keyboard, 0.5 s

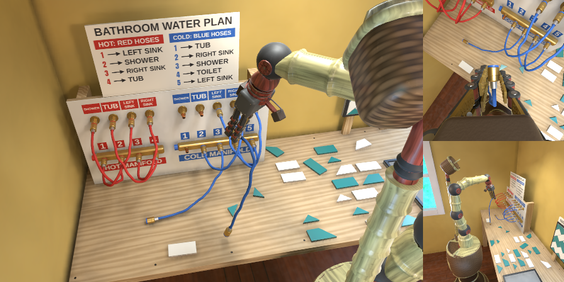R 54 598 791, -28 92 28, 70 -1 71, 22. Base. Camera 1057, -2 62 78, 100 3 0

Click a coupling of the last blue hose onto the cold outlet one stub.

> x22
